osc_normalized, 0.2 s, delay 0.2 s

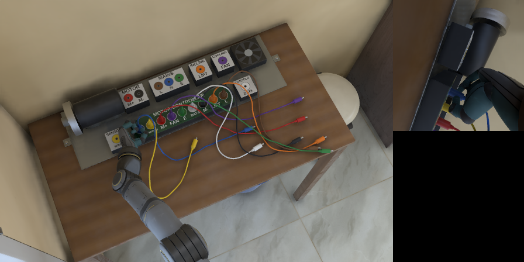R 712 3 47, 41 -80 -44, 91 41 9, 0, tips 14 30 90, 15 48 91, 5 38 53. Base. Camera 153 65 1424, 32 -14 -94, -41 -91 -1

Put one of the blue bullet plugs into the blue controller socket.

[0.008, 0.001, -0.003, 0.000, 0.000, 0.000, 1.00, 0.000, 0.000, 0.000, 0.000, 0.000, 0.000, 0.000, 0.000, 0.000, 0.000, 0.000, 0.000]
